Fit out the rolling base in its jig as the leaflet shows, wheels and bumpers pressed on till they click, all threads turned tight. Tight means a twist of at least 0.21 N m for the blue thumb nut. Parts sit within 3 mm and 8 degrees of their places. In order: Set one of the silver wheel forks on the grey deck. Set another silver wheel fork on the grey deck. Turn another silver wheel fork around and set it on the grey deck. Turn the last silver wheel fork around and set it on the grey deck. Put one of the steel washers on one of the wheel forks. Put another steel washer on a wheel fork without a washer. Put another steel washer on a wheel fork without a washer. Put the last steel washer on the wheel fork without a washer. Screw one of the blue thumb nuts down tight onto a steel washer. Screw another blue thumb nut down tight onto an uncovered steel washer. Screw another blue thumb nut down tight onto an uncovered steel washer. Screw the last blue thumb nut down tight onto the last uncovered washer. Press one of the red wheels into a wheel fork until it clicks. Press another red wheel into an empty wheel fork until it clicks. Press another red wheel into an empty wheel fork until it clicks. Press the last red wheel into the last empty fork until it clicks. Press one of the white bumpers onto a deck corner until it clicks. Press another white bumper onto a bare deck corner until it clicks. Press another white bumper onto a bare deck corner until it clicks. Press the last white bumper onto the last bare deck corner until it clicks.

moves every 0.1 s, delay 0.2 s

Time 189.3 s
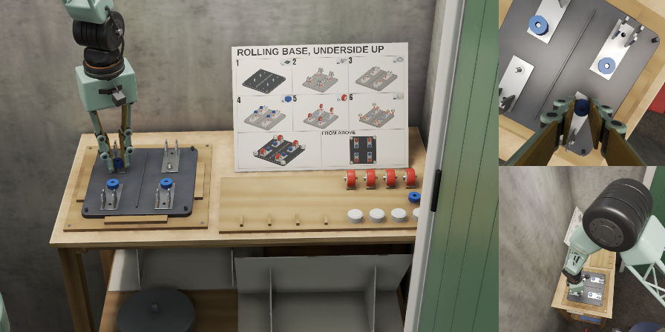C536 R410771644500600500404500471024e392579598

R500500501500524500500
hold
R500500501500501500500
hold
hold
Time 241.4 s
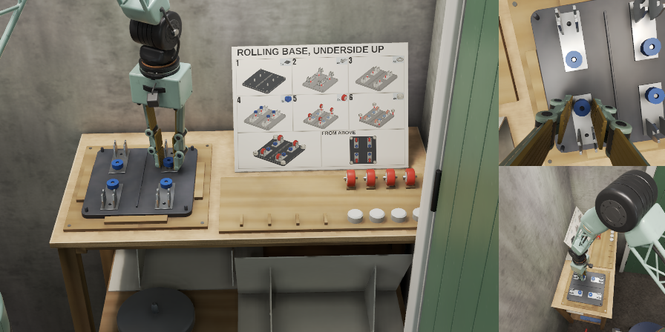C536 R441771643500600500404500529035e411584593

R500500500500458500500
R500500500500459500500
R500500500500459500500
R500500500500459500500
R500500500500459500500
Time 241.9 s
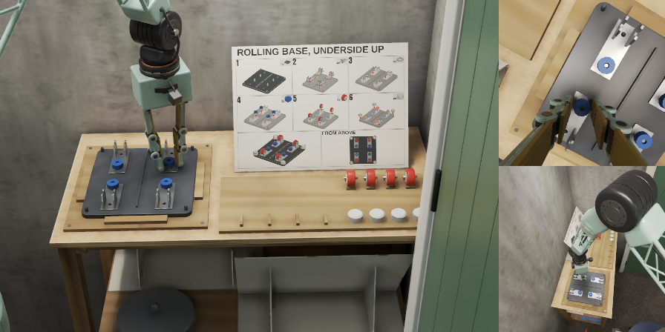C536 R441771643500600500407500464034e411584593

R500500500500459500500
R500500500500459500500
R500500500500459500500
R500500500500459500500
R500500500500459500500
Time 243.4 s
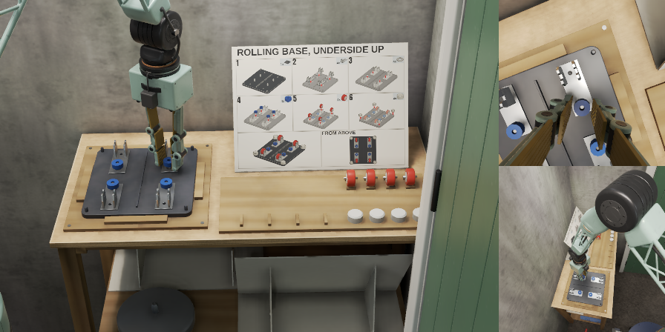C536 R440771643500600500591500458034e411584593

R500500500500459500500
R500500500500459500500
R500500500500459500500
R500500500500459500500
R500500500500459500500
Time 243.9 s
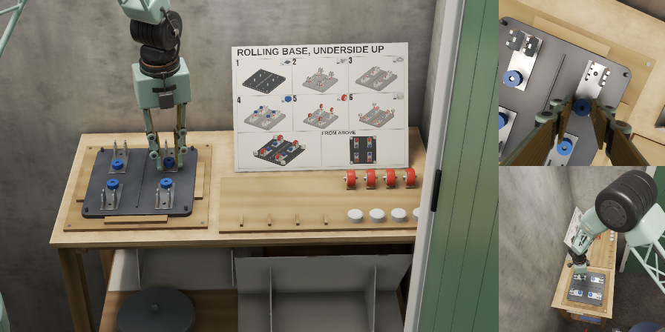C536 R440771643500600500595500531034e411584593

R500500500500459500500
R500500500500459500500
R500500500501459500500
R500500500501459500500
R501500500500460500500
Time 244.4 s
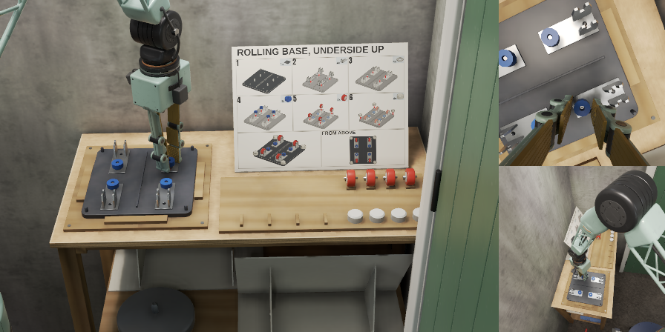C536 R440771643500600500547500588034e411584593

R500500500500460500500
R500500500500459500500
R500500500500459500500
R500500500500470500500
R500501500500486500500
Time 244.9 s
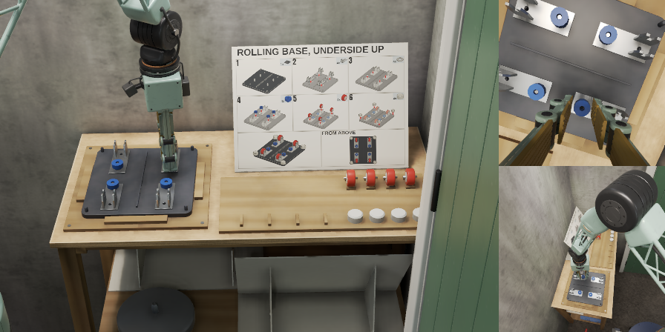C536 R441771643500600500474500597034e411584593

R500500500
R500500500500500500480
hold
hold
hold
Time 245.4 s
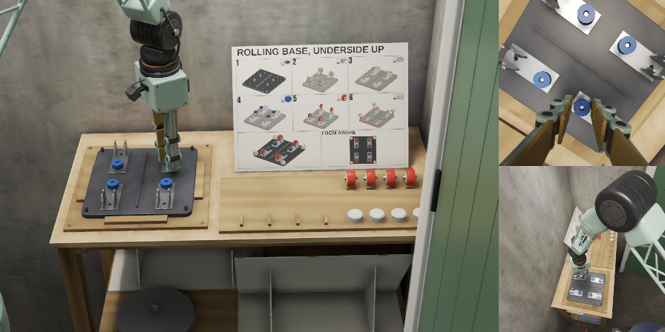C536 R440771643500600500455500589029e411584593

hold
R500500500500511500500
R500500500500527500500
R500500500500538500500
R500500500500541500500
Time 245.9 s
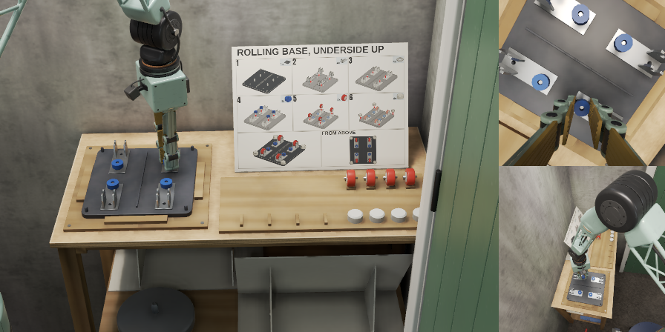C536 R440771643500600500465500594024e411584593

R500500500500541500500
R500500500500541500500
R500500500500541500500
R500500500500541500500
R500500500500541500500
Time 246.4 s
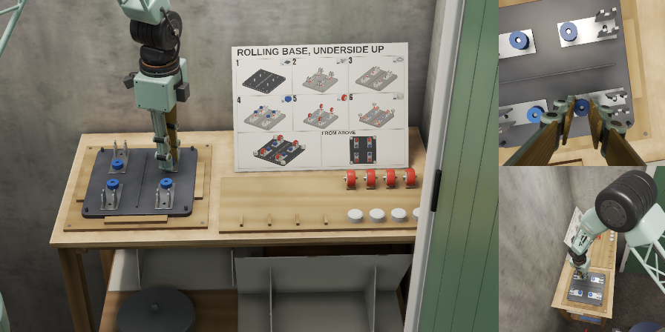C536 R440771643500600500538500592024e411584593

R500500500500541500500
R500500500500541500500
R500500500500541500500
R500500500500541500500
R500500500500541500500
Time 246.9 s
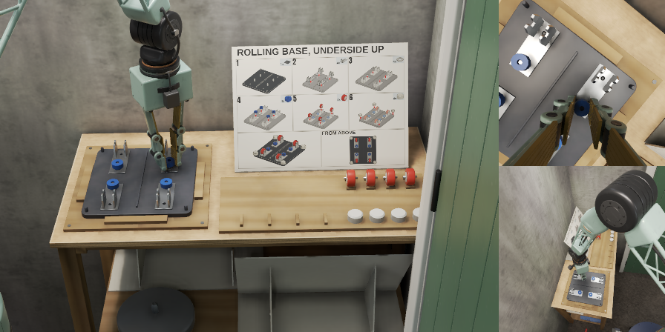C536 R441771643500600500591500541024e411584593

R500500500500541500500
R500500500500541500500
R500500500500541500500
R500500500500541500500
R500500500500541500500
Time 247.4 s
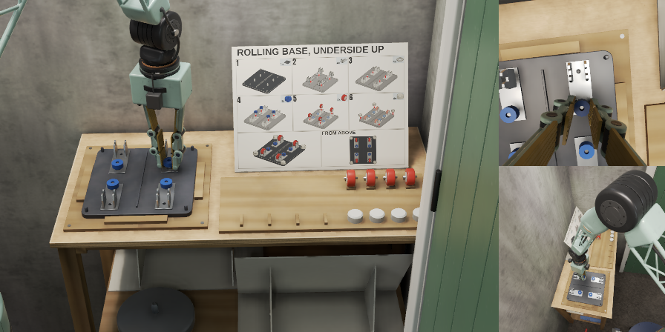C536 R441771643500600500595500467024e411584593

R500500500500542500500
R500500500500541500500
R500500500500541500500
R500500500500541500500
R500500500500541500500
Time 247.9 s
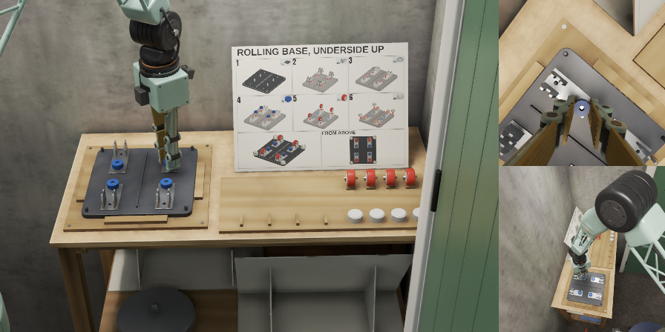C536 R441771643500600500547500411024e411584593

R500500500500541500500
R500500500500541500500
R500500500500541500500
R500500500500541500500
R500500500500541500500
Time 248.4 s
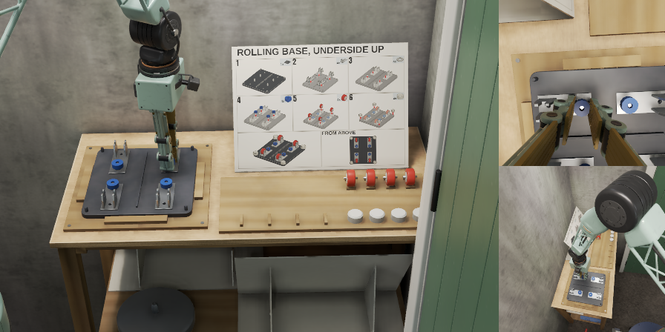C536 R441771643500600500473500404024e411584593

R500500500500541500500
R500500500500541500500
R500500500500541500500
R500500500500541500500
R500500500500541500500
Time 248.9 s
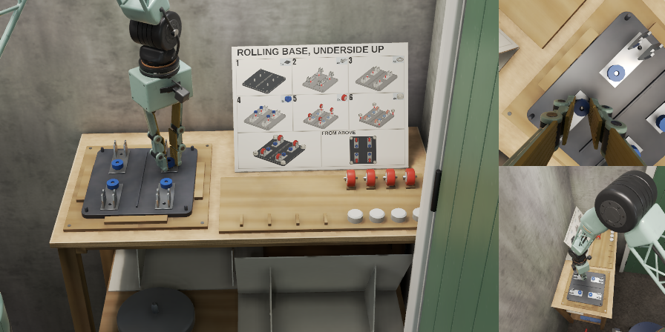C536 R441771643500600500419500442024e411584593

R500500500500541500500
R500500500500541500500
R500500501500536500500
R500500500500521500500
hold
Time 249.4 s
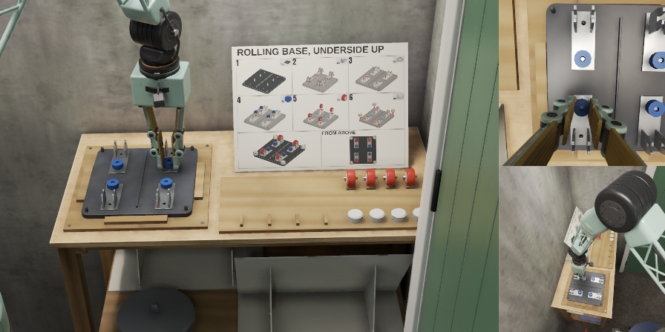C536 R441771643500600500402500521024e411584593

hold
R500500500500500500510
hold
hold
hold
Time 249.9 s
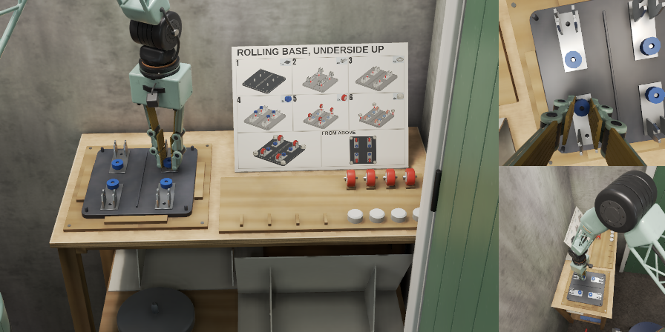C536 R441771643500600500405500532024e411584593

hold
R500500500500488500500
R500500500500472500500
R500500500500462500500
R500500500500459500500
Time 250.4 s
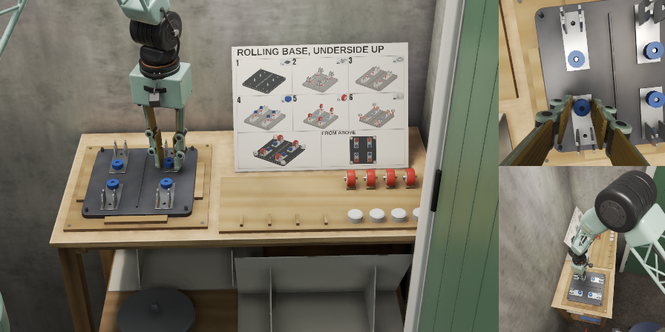C536 R441771643500600500403500526035e411584593

R500500500500458500500
R500500500500459500500
R500500500500459500500
R500500500500459500500
R500500500500458500500
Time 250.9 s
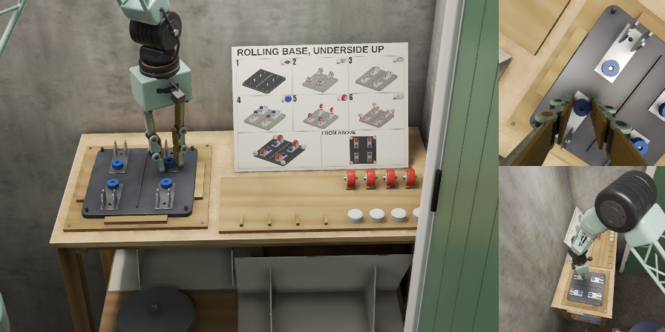C536 R441771643500600500414500449034e411584593

R500500500500459500500
R500500500500459500500
R500500500500459500500
R500500500500459500500
R500500500500459500500
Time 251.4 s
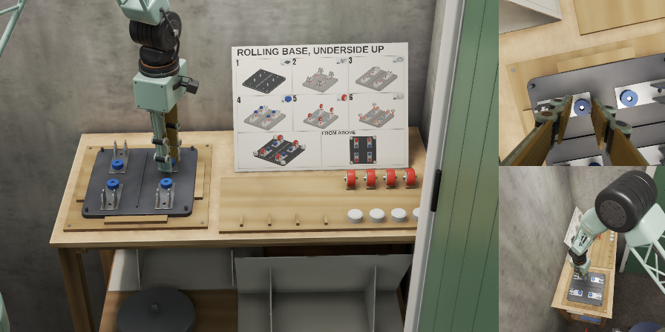C536 R441771643500600500473500404034e411584593

R500500500500460500500
R500500500500459500500
R500500500500459500500
R500500500500459500500
R500500500500459500500
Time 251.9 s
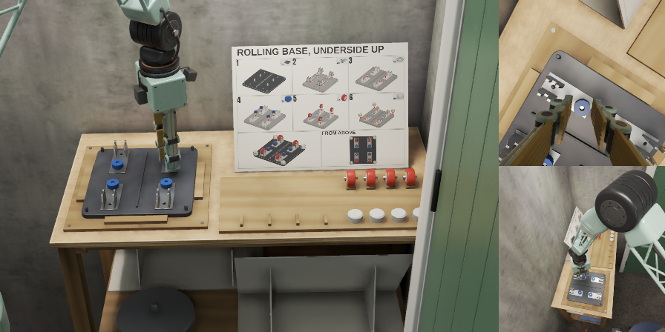C536 R441771643500600500546500411034e411584593

R500500500500459500500
R500500500500459500500
R500500500500459500500
R500500500500459499500
R500500500500459499500
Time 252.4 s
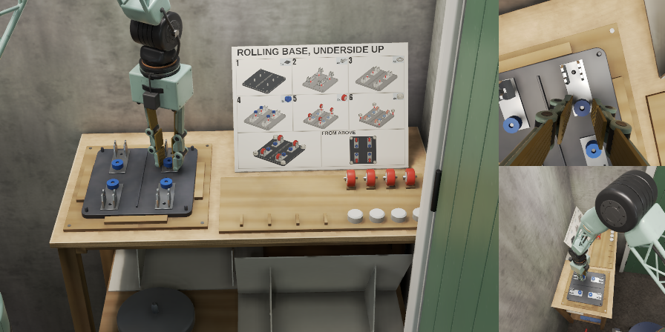C536 R440771643500600500592500460034e412584593

R500500500500459500500
R500500500499459500500
R500500500500459500500
R500500500500459500500
R501500500500459500500
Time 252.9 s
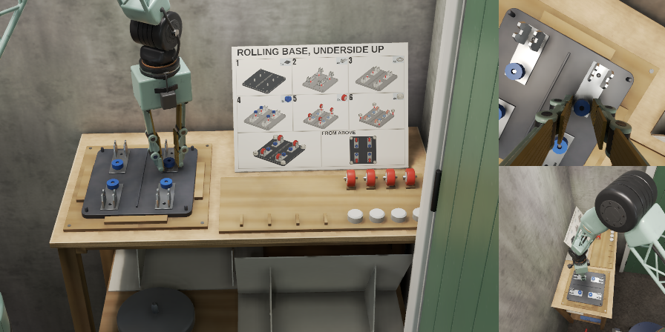C536 R440771643500600500591500541035e411584593

R500500500500459500500
R500500500500459500500
R500500500500459500500
R500500500500460500500
R500500500500459500500
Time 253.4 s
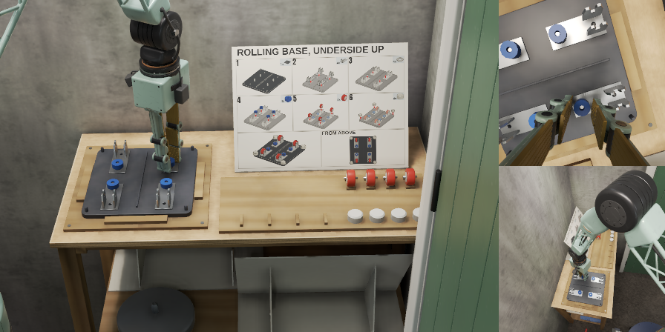C536 R441771643500600500538500593034e411584593

R500500500500459500500
R500500500500459500500
R500500500500465500500
R500500500500480500500
hold
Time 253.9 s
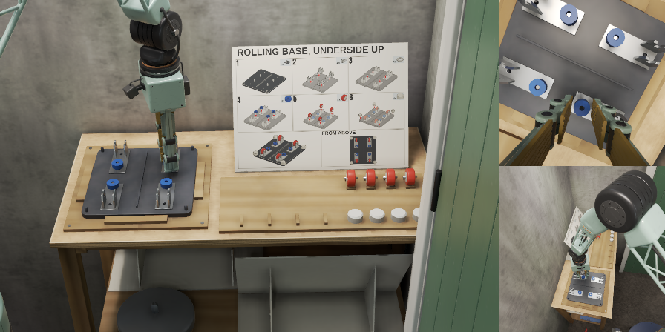C536 R441771643500600500465500594034e411584593

hold
R500500500500501500480
hold
hold
hold
hold
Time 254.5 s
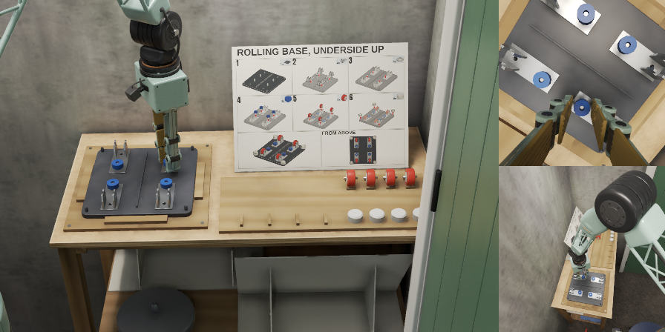C536 R441771643500600500456500590030e411584593

hold
R500500500500506500500
R500500500500522500500
R500500500500535500500
R500500500500540500500
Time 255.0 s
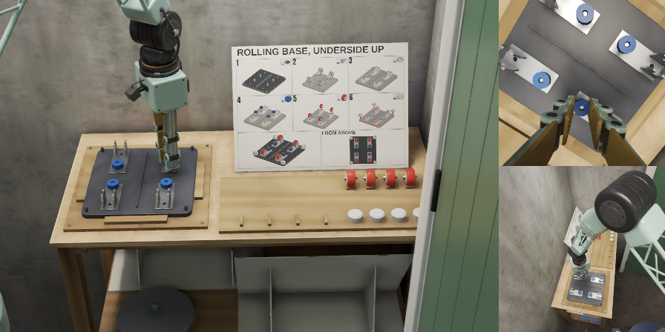C536 R441771643500600500456500590024e411584593

R500500500500541500500
R500500500500541500500
R500500500500541500500
R500500500500541500500
R500500500500541500500
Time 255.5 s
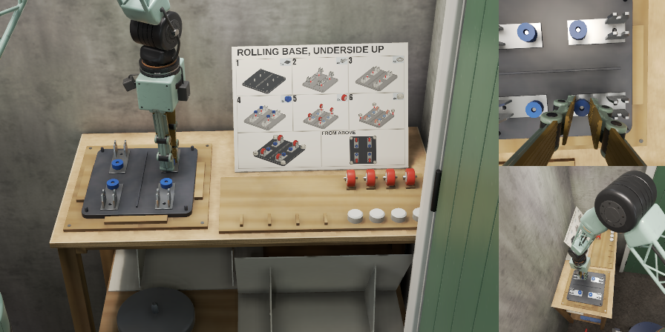C536 R441771643500600500527500596024e411584593

R500500500500541500500
R500500500500541500500
R500500500500541500500
R500500500500541500500
R500500500500541500500
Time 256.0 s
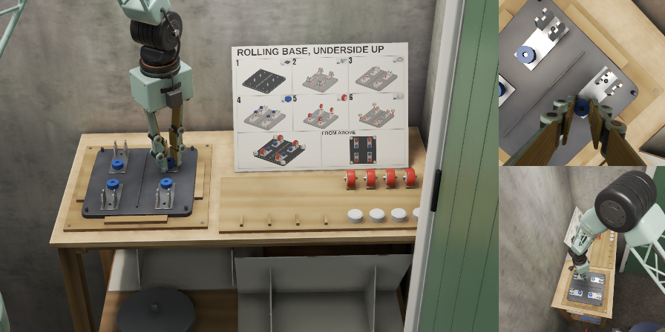C536 R441771643500600500586500552024e412584593

R500500500500541500500
R500500500500542500500
R500500500500541500500
R500500500500541500500
R500500500500541500500
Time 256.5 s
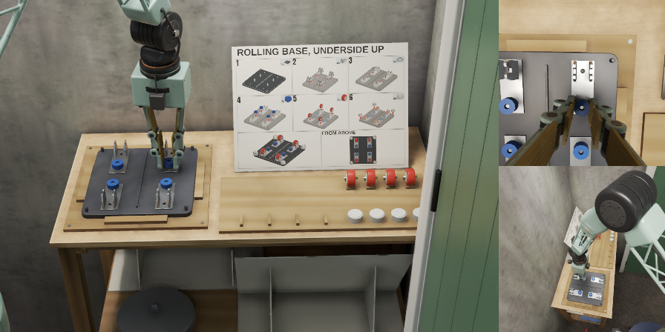C536 R441772643500600500598500479024e412584593

R500500500500541500500
R500500500500541500500
R500500500500541500500
R500500500500541500500
R500500500500541500500
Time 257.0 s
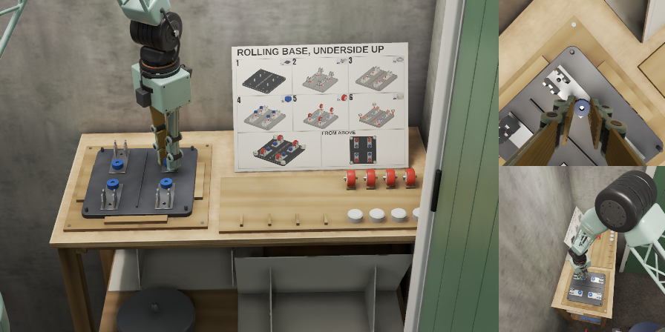C536 R441772643500600500563500422024e412584593

R500500500500541500500
R500500500500541500500
R500500500500541500500
R500500500500541500500
R500500500500541500500
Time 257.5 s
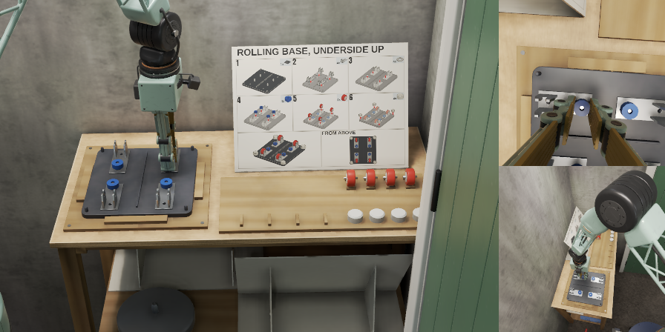C536 R441772643500600500485500401024e411584593

R500500500500541500500
R500500500500541500500
R500500500500541500500
R500500500500541500500
R500500500500541500500
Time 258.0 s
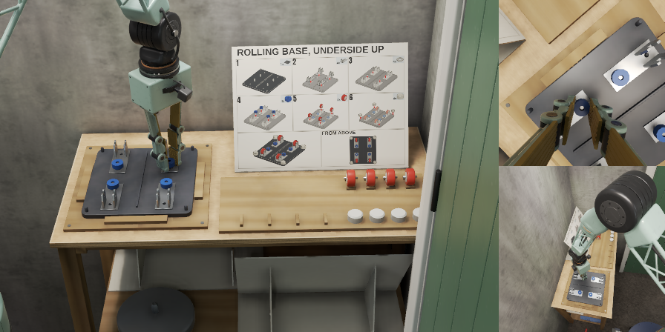C536 R441772643500600500421500438024e411584593

R500500500500542500500
R500500500500541500500
R500500500500539500500
R500500500500526500500
hold
